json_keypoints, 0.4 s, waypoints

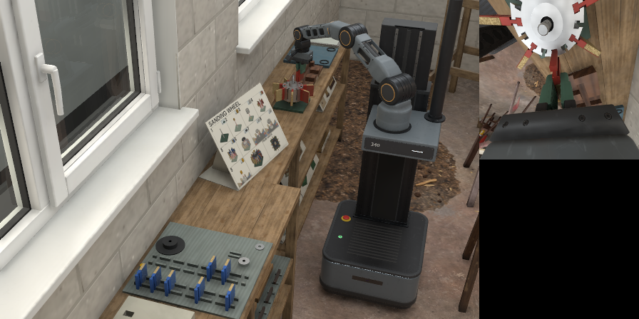R -303 -489 159, -1 -1 -100, -24 -97 1, 9. Base. Camera 2524 141 1437, -81 -27 -53, -32 95 0
{"arm": {"points": [-301.9, -487.6, 279.0, -299.2, -474.3, 158.9, -306.1, -502.8, 159.1]}, "base": [0.0, 0.0, 0.000]}

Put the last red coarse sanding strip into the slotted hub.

{"arm": {"points": [-301.6, -487.7, 226.5, -297.1, -467.0, 106.3, -307.8, -510.0, 106.7]}, "base": [-0.1, 0.0, 0.000]}
